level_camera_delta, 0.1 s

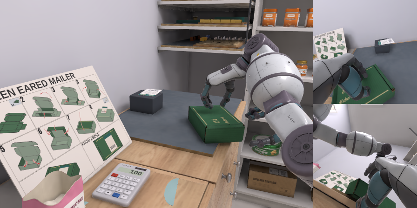R 346 373 847, -98 20 -5, -20 -98 -2, 84, tips 21 6 153, 30 109 155, 6 110 154. L 231 307 956, -1 97 26, 100 0 4, 29, tips 21 -31 153, 30 -80 155, 6 -81 154. Base. Camera 422, 0 31 95, 100 -1 0

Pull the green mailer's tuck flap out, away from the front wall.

R500500501500500500501t500500500i500500500m500500500 L500501501500500500497t500498500i500501500m500500501 B500500500
